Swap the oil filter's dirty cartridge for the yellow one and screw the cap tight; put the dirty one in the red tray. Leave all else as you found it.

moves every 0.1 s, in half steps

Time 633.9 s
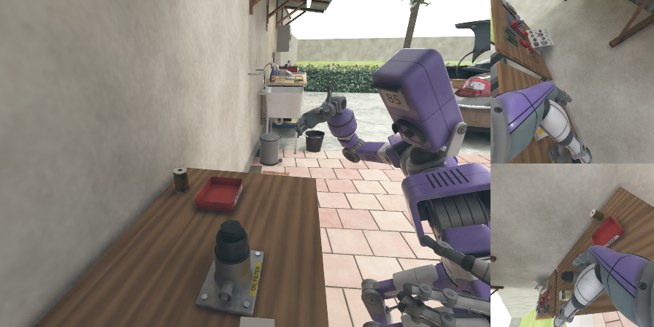C524 R560559469482493402410542513096t515488623i521606624m504606625r487607622e632614530 L560570316426497567567495574096t515512623i521394624m504394625r487393622e629644315

hold
R500494500 L500496500e510494499
R502480499e504480501 L502482499e527478498
R504464499e506462500 L502466499e537458498
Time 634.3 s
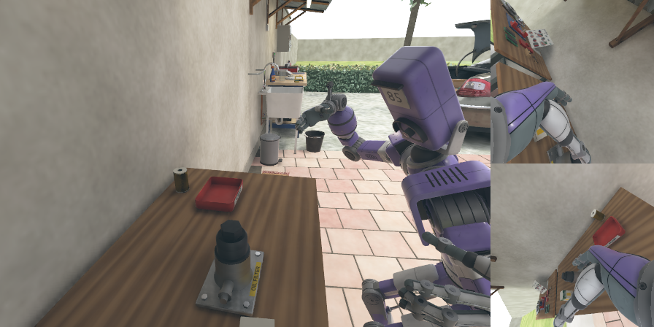C524 R560556469482493402410542513096t515488623i521606624m504606625r487607622e632612530 L560568316426497567567495574096t515512623i521394624m504394625r487393622e631642315

R502450499501500502500e504448501 L502452499501500502500e538444493
R500448500e500448500 L500448500e532442489
R500452500e500452500 L500452500e526446488
R500458500e502458499 L500458500e519452494
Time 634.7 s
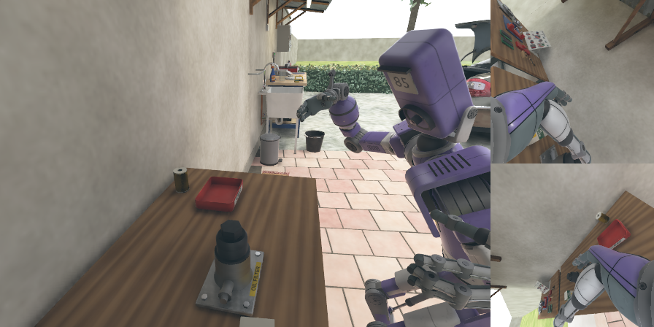C524 R561545468483493402410542513096t515488623i521606624m504606625r487607622e632601530 L560557316426496567567495574096t515512623i521394624m504394625r487393622e638630312

R498460501e503458497 L500460500e518454497
R498462501e503458497 L500460500e522452496
R498468501e508462498 L498466501e525454499
R498484501499500498500e512474497 L498482501499500498500e524466505
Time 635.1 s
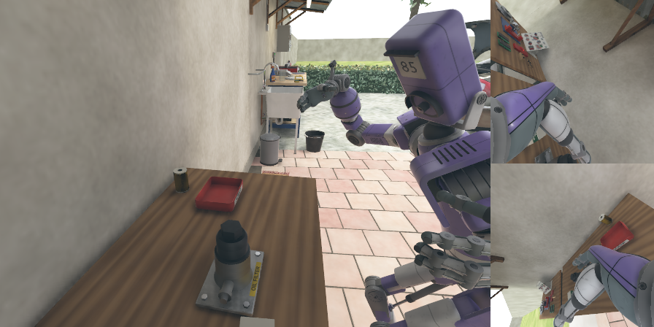C524 R560538469483493402410542513096t515488623i521606624m504606625r487607622e633592530 L560549316426496567567495574096t515512623i521394624m504394625r487393622e643620311

Le516484506
hold
hold
hold
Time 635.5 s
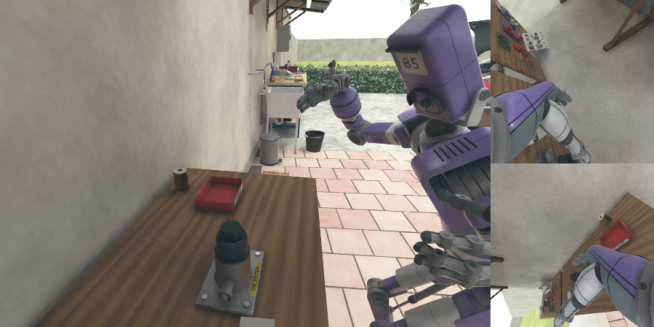C524 R560538469483493402410543513096t515488623i521606624m504606625r487607622e634591530 L560550316426497567567495574096t515512623i521394624m504394625r487393622e645618312

hold
B504502499
B515508497
B529515495
B541521493
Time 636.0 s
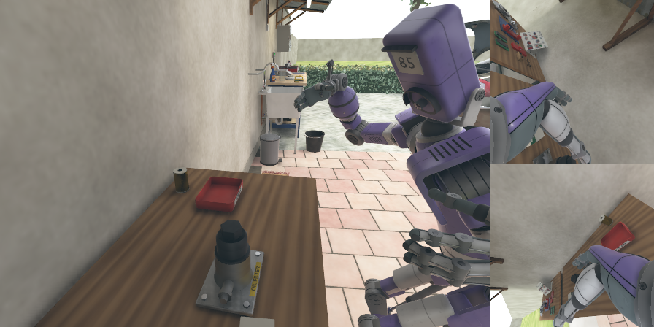C524 R556537469482493402410542514096t515488623i521606624m504606625r487607622e628591529 L554549316427496568568495573096t515512623i521394624m504394625r487393622e638618311

B548525492
B550527491
B548525491
B540520493
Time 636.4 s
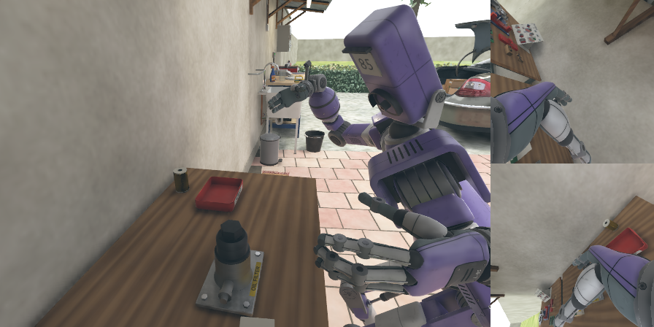C524 R532538468479493402411543516096t515488623i521606624m504606625r487607622e608591527 L527550315428497570570495572096t515512623i521394624m504394625r487393622e612618309

B528514495
B513507498
hold
hold
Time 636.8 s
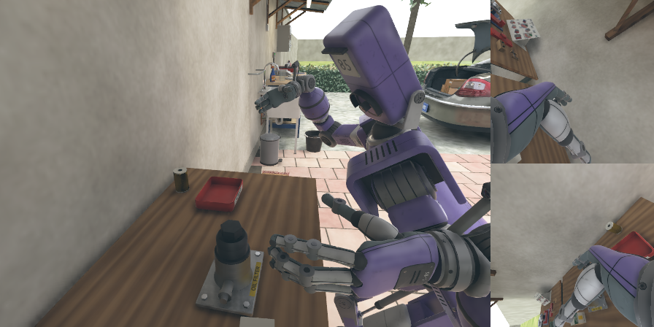C524 R524538468479493403411543517096t515488623i521606624m504606625r487607622e601591526 L518550315429497570570495571096t515512623i521394624m504394625r487393622e603618308

hold
hold
hold
hold
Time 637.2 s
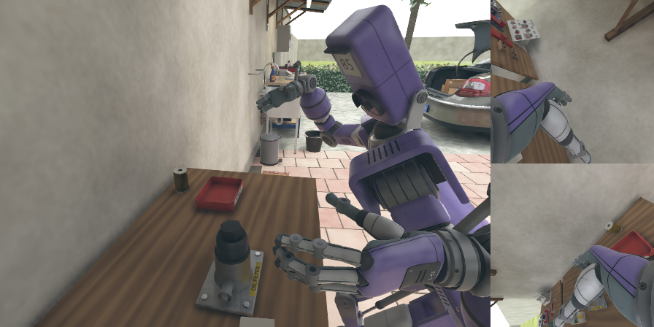C524 R525538468478493403411543517096t515488623i521606624m504606625r487607622e601591526 L518550315429497570570495571096t515512623i521394624m504394625r487393622e603618308

hold
hold
R489508491506504505500t500501501i500499501m500498500r500498500 L494504508486506494500t500499500i500501500m500502500r500502500
R480518481511506509500t500507501i500493501m500493500r500493500 L490506515469514488500t500493501i500507501m500507500r500507500
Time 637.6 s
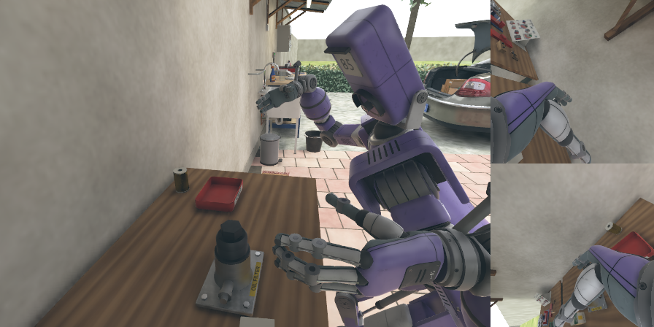C524 R524539468477494403411541518096t515488623i521605624m504606625r487606622e601591526 L518550316430500571571496570096t515512623i521395624m504394625r487394622e603617307

R468526468518510513500t500511501i500488501m500488500r500488500 L483512526450524487500t500489501i500512501m500512500r500512500
R457534460523514516500t500508501i500493501m500488500r500489500 L475516536437534491500t500486501i500514501m500512500r500512500
R454538455530518518500t500506500i500495500m500495500r500495500 L470518546425542499500t500494500i500505500m500505500r500505500
R454540455532518518500t500503500i500499500r500497500 L467520551421548508500t500495500i500504500m500505500r500505500
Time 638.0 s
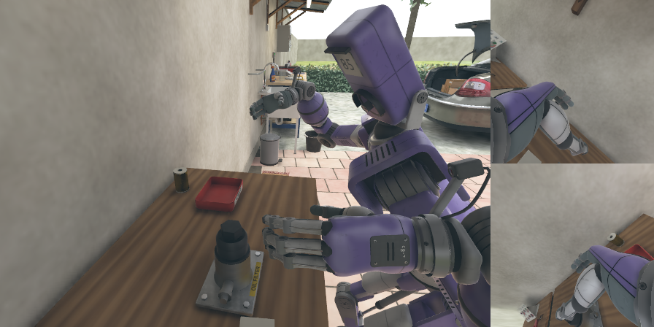C524 R516546460468508405409527532080t515499624i521595626m504593625r488594622e596592524 L514554324448537577585519548075t515498624i521409626m504407625r488406622e597609299

R456538457534516517500t500511501i500494500m500499500 L468522553424554518500t500497500i500501500m500502500r500504500
R458536456534512515500t500501500i500501500m500499500 L468522553428558523500t500490500i500505500m500504500
R461536457532510511500t500508500i500497500m500497500 L468522555433560528500t500498500i500500499m500501500
R461536459532508509500t500497500i500501500m500499500 L468524555438564529500t500501500i500500499m500501500
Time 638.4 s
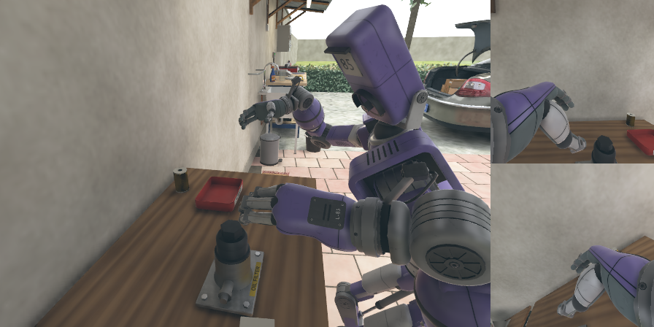C524 R506555451458527413411508545073t515505625i521592626m504593625r488593622e587592521 L508560335470569566588546493066t515492624i521412625m504410625r488410622e583602294

R463536459531506508500t500497500i500499500 L468524555442568529500i500499500
R461536459531502506500 L469524557444572529500
R464536463528498502500 L469524557450574527500
R464536463527494500500 L469526557453578526500
